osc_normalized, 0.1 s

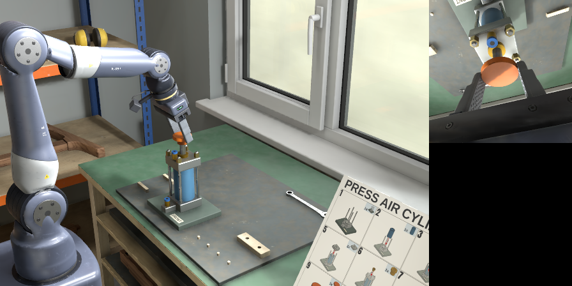R 475 27 244, 33 0 -94, 1 100 0, 50. Base. Camera -233 -1166 826, 52 76 -40, 82 -57 -2

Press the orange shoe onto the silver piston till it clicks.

[0.003, -0.007, 0.001, 0.001, -0.003, 0.000, -0.63, 0.000, 0.000, 0.000]
